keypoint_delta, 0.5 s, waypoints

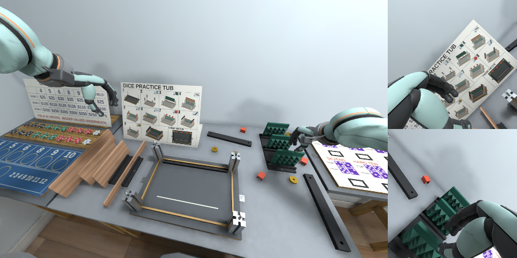R 359 378 310, 0 100 0, 19 0 98, 22, tips 13 22 105, 20 57 106, 5 57 105. L -257 194 318, 0 100 0, -20 0 -98, 39, tips 13 -13 104, 20 -65 105, 5 -65 105. Base. Camera 517, -2 67 74, 100 3 0

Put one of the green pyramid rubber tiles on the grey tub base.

R501532501502500506499500495t500505499i500497499m500499499 L500500500499500495501500504t500500500i500499500m500500500
